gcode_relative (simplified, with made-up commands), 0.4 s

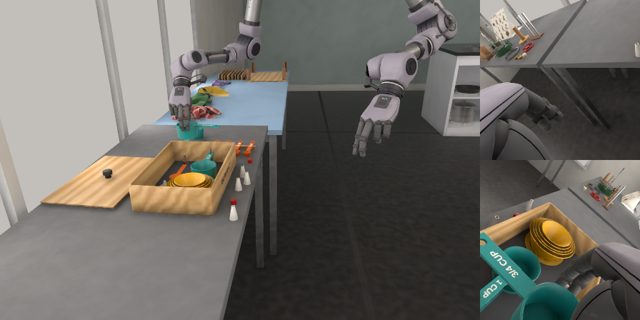R 423 -269 172, 0 0 -100, 74 67 0, 73, tips 15 4 124, 25 91 125, 5 92 125, -12 43 57, -28 40 52. L 331 400 211, 0 -1 -100, -100 0 0, 96, tips 15 10 123, 26 -104 125, 5 -104 125, -11 -40 66, -27 -38 59. Base. Camera 1251 800 573, -66 -64 -38, -68 73 -4

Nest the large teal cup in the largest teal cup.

T1 G91 G1 X0.0 Y0.0 Z0.0 A0.0 B0.0 C0.0 S58.0
M100 (base) -4.0 -32.3 11.7
